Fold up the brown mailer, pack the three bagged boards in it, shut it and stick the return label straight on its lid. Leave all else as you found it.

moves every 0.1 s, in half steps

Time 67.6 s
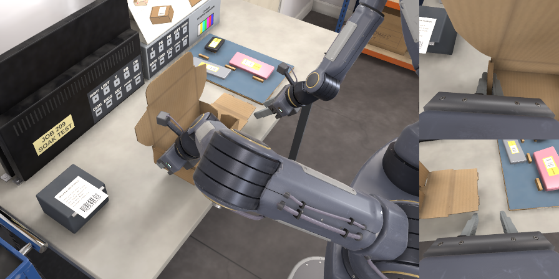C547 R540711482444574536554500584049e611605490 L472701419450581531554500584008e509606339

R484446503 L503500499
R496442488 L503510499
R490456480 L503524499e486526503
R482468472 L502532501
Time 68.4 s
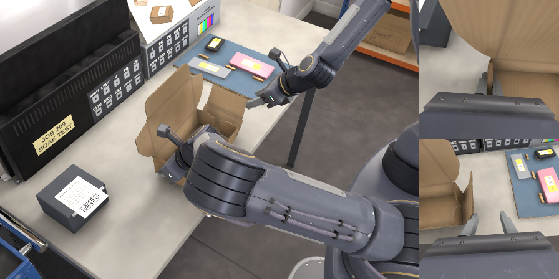C547 R532693472444574536554500584049e610591477 L472712419451581531552499585008e505613341

R463490449 L503530499
R465496445 L503518499
R467494450
R461490461
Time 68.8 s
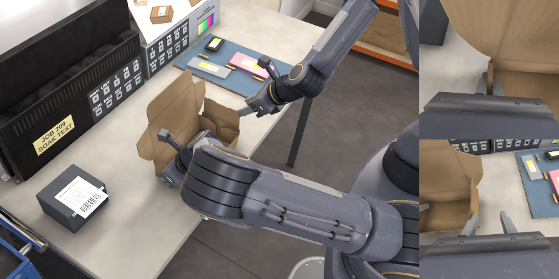C547 R524692461444574536554500584049e601592473 L472715419451582531554500584008e504616341

R452490474500500500497
R445504487
R440520496
R442530503498500499500
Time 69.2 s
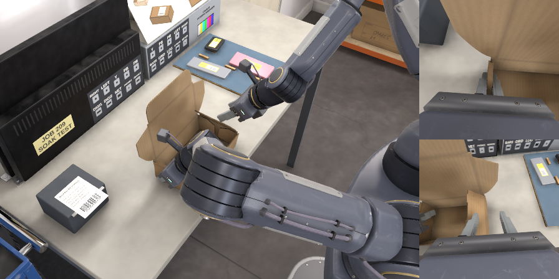C547 R511694459444575536554500584046e592596471 L472715419451582530553500585008e504616342

R443534505499500497500
R447538506499500497504
R454538505497500497500
R468540501496500494500
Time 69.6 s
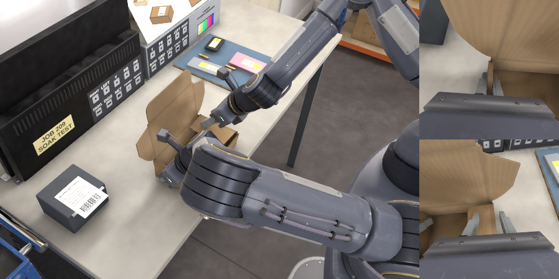C547 R500702460446577534554500584049e583605470 L472715419452582530553500585008e504616342

R483540500496500494491
R493542502498500495500
R501540504498500495482
R506534506
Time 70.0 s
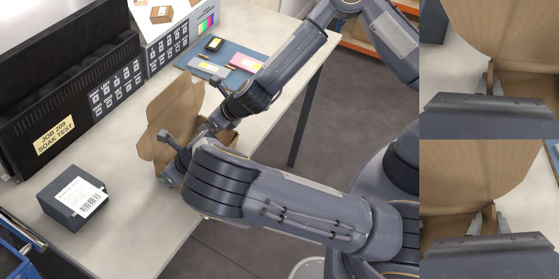C547 R499710461450580533554500584033e579611470 L472715419452582530554500584008e504616342

R507530505497500497479
R508518513499500497500
R508508513
R508508513
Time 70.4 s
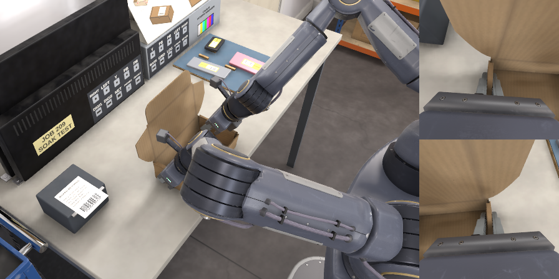C547 R500713463450581531553501585013e580612472 L472715419452582530553500585008e504616342

hold
hold
R503502503501502498488
hold
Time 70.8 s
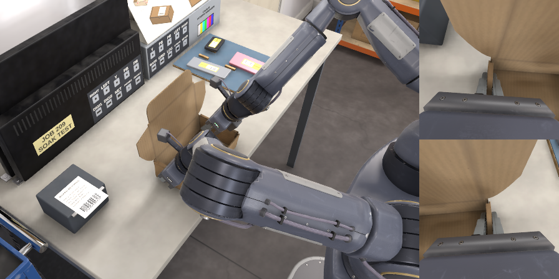C547 R500714463450581531554500584013e580613472 L472715419452582531554500584008e504616342

hold
R504500501502500501500
R504498501
R504496501
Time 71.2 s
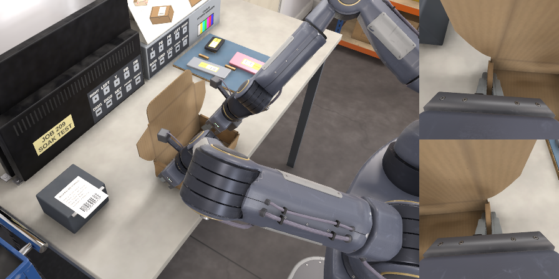C547 R500714464451581532554500584009e580613472 L472715419452582531554500584008e504616342

R504494501
hold
R502496501 L500500500
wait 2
R502498501500500500509 L500500500501500503509
hold
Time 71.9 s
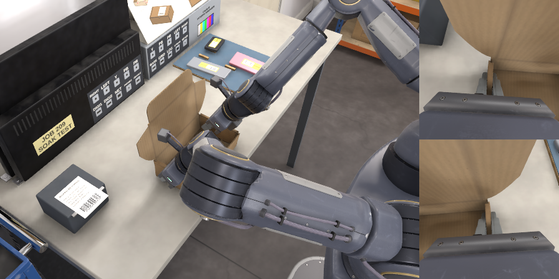C547 R500713464450581532554499584009e580612472 L472715419451582532554500584008e504616341

R502504501
R502508501
R502512501 L497504501
R502516501 L496506501502500505500
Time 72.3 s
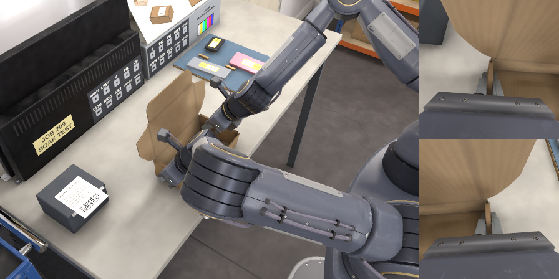C547 R500714464450581532553500585009e580613473 L472715419452582531554500584009e504616342

R502520501 L496508501
R502522501 L496512501
R502524501 L496518501
R502528501 L496524501
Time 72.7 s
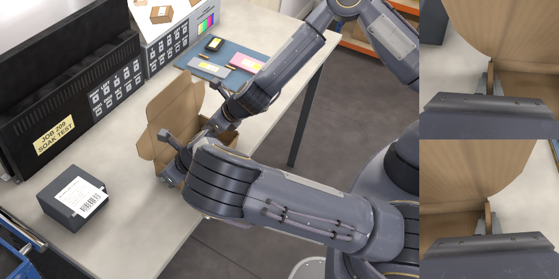C547 R500715464451581531553500585010e579614473 L472715420452582531554500584009e504617342

R502532501 L496530501
R501534503 L496534501
hold
R499530502 L496532501
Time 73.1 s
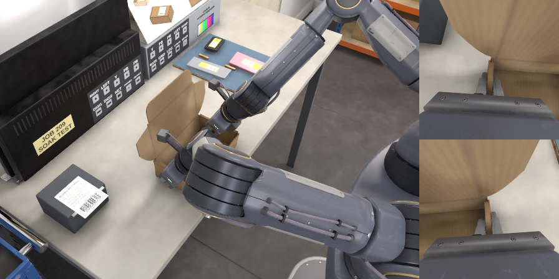C547 R500716464453583530554500584010e578615472 L472716420452582530554500584009e504617343

hold
hold
hold
hold
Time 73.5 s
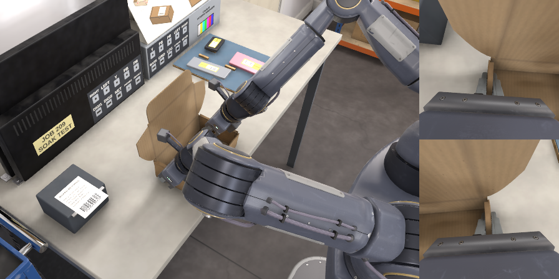C547 R500716464453583530554500584010e578615472 L472716420452582530554501584009e504617343

hold
hold
hold
R499530502504500506510 L496532501506500506510
R499534502504500506504 L496536501506500506504
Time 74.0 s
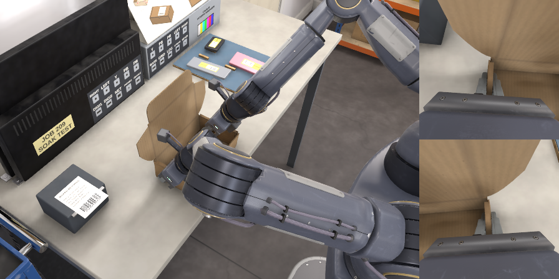C547 R500716464453583530554500584010e578615472 L472716420452582530554501584009e504617343

R499536504 L496538501
R499538504 L496540501
R500538506 L494542498
R500542506 L493544495505494504500
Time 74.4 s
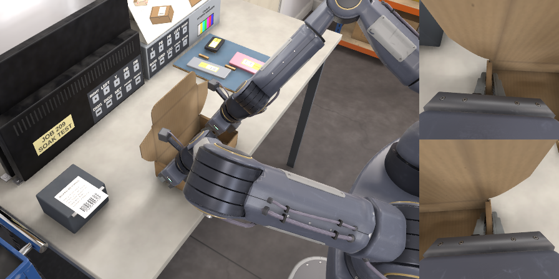C547 R500717463453583529552500585014e578615473 L472716420452582531556502583014e504617344

hold
hold
hold
hold
hold
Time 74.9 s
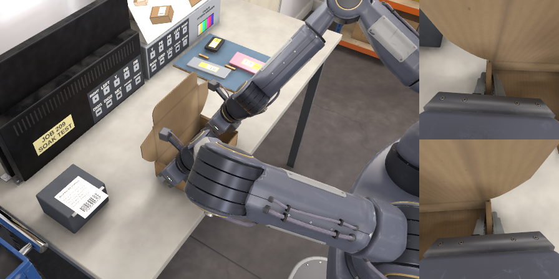C547 R500716463452583529552500586014e578615472 L472716420451582531556503582014e504617344

R502534507 L495538496
R502528507504506508497 L495532496508492501497
R502526507
hold
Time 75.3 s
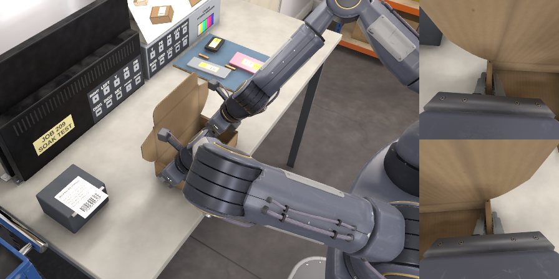C547 R500716463453583529553501585014e579615473 L472716420452582531555501583014e504617343

hold
R500526506508502507497 L494530498506496506497
R499526504
R499526504506500508497 L494530500506498506497
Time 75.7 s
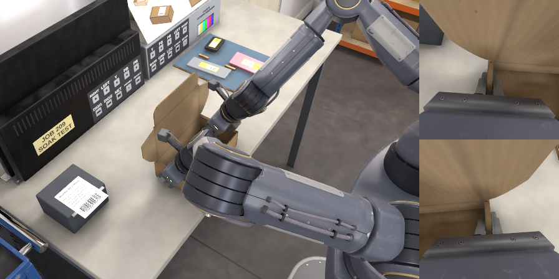C547 R500717464454583530554499584009e578615472 L472716420451582530554502584009e504617344

hold
hold
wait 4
R497526501
hold
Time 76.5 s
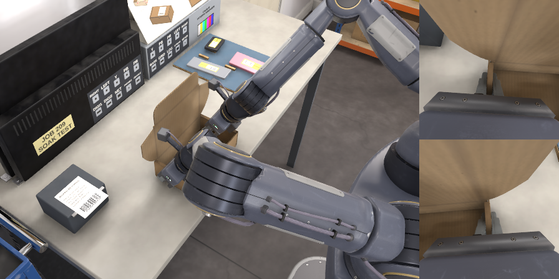C547 R500717464454583530554500584009e578615472 L472716420451582530555502584009e504617344

hold
R497502501500500500500 L497502501500500500500
hold
hold
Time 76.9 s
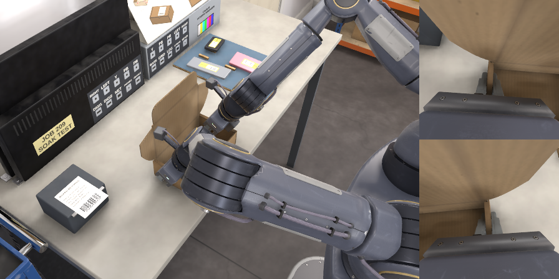C547 R500717464455585529555500584009e579614472 L471716420454584529554501584009e504616344

hold
hold
hold
R503498499500500500500 L503498499500500500500
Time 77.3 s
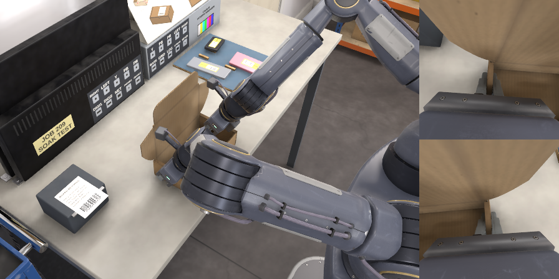C547 R500716464454584530555500584009e579614472 L471716420453583529554501584009e504616344

hold
R500498500 L500498500
hold
R502500501500500500517 L502500501499500502517
